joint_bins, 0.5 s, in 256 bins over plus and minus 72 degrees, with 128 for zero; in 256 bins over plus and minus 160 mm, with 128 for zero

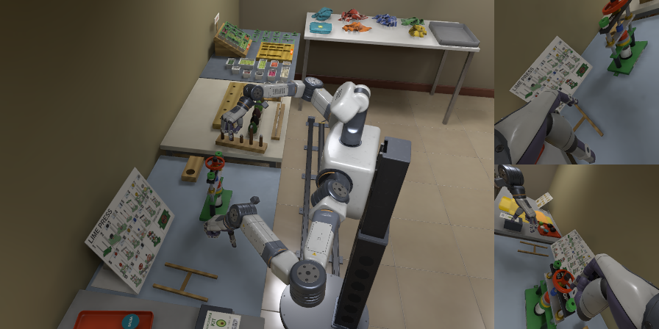R joints 93 54 -82 104 111 -48 -13, 550 -105 1122, 6 30 -95, 48 83 29, 0, tips 22 44 80, 17 48 124, 6 44 74, -10 41 66, -23 38 60. L joints 118 94 -122 135 67 -55 32, 419 327 984, 0 0 -100, -97 26 0, 96, tips 15 10 124, 24 -100 126, 7 -104 125, -10 -40 66, -22 -39 59. Torso joints 703. Base. Camera 26 1223 2088, 25 -75 -62, -94 -33 2

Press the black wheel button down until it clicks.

125 149 136 138 138 120 118 0 128 128 128 128 128 128 128 128 128 128 128 128 128 128 128 128 128 128 128 128 128 128 255 128 128 128 128 128 128 128 128 128 128 128 128 128 128 128 128 128 128 128
